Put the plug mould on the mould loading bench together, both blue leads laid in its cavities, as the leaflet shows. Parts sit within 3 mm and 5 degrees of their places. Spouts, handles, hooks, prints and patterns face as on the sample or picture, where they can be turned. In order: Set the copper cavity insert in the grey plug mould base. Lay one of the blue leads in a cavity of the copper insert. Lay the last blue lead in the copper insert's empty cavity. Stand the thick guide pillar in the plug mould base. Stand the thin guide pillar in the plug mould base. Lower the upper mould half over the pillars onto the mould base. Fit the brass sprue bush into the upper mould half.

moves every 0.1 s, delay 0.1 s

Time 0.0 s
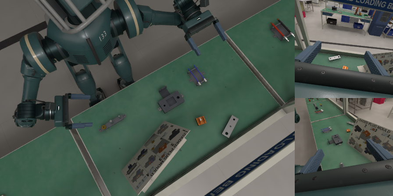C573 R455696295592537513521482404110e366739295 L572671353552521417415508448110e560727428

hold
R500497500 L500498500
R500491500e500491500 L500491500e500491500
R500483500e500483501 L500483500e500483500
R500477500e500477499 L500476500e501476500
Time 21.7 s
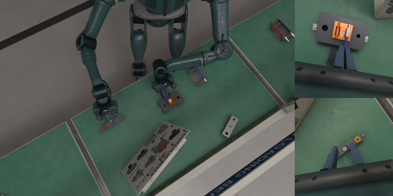C573 R465756295507590458401500484031e434723387 L536768335520592465416499446004e597710372

L500505500
L501506500
L501506500
L500506500
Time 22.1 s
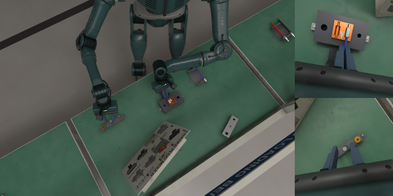C573 R465756295507590458401500484031e434723387 L536770335520592465415499447004e597711372

L500504500
hold
hold
L500501500500500500511
hold
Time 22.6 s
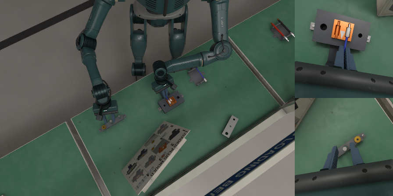C573 R465756295507590458401500484031e434723387 L536771334520592465415499447004e597712373

hold
hold
L500494500
L500484501
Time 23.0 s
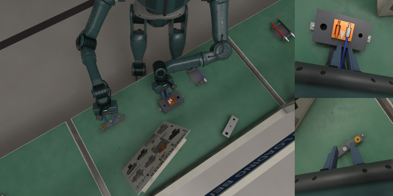C573 R465756295507590458401500484031e434723387 L536771335520592465415499447015e597712373

L508478505500500500506
L522479514
L534485521
L540494524
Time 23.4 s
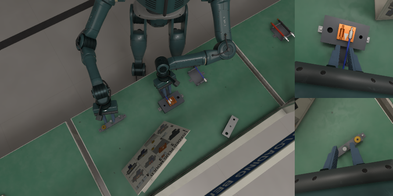C573 R465757295507590458401500484031e434723387 L540763337520591465415498447021e602709372

L542499526
L542501527
L543501527
L542502526e541491522
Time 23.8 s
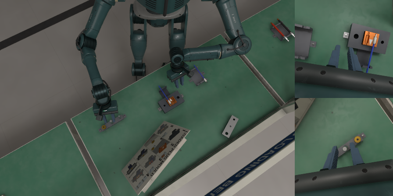C573 R465757295507590458401500484031e434723387 L558762349520591465415498447021e621708379

L543502526
L543500526
L541502527
L538504524500499499500
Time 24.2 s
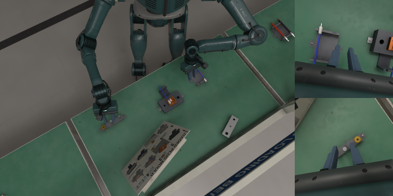C573 R465757295507590458401500484031e434723387 L576762360520591465415498447021e638704391

L530508519
L519511511
L509510506
L503505502
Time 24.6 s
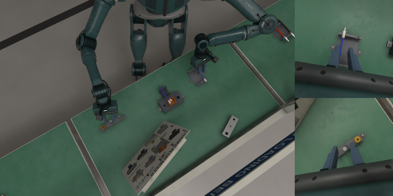C573 R465756295507590458401500484031e434723387 L588765369521591465415499447021e649701403

hold
hold
hold
L500508500
L500515500
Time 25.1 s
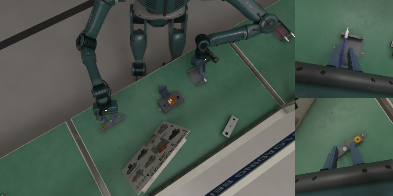C573 R465756295507590458401500484031e434723387 L589766369521591465416499447021e649701404

L500518500
L499515499
L500509500
hold
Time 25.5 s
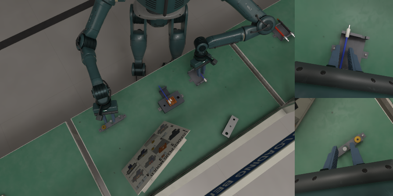C573 R465756295507590458401500484031e434723387 L589773369521591465416499446021e648704404

hold
L500500500500501500480
hold
hold
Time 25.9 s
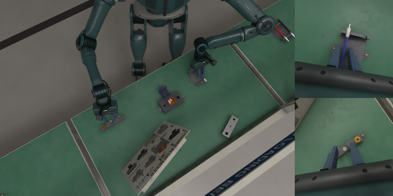C573 R465756295507590458401500484031e434723387 L589774369521591465415499447015e648705405

hold
hold
hold
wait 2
R500506499 L497490499
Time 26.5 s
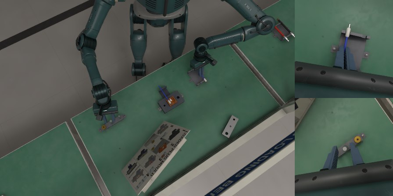C573 R465756295507590458401500484031e434723387 L589774369521591465415499447004e648704405

R500513499 L493480496e497493490
R500518500 L479479487
R500518500 L466485479
R500516500499500500500 L458491474501499500500
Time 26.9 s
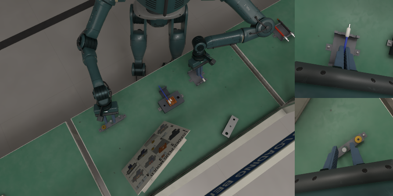C573 R465762295507590458401500484031e434724387 L583767365521591465415499447004e646703400

R500512500499500500469 L457495472
R500507500 L456497472
L455497472e457505471
L455497473e456502474
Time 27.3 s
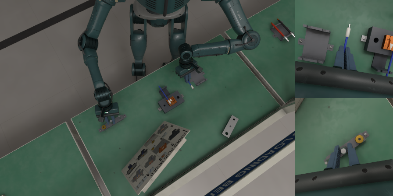C573 R465766295507590457401500484015e435725388 L565765353521592466416500446004e629708385

L456498473e457501478
L458500474
L463502477
L473506483
